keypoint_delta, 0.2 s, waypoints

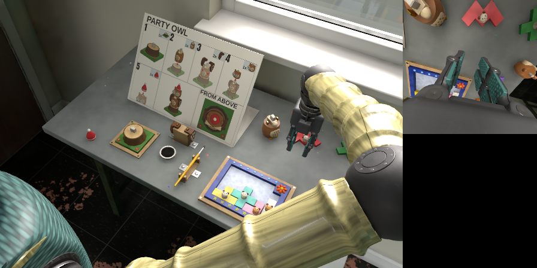R 281 838 674, -1 100 -2, 88 0 -47, 33. Base. Camera 1709, 0 76 65, 100 0 0

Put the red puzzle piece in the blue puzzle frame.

R528501550503501501504500503 B500500500
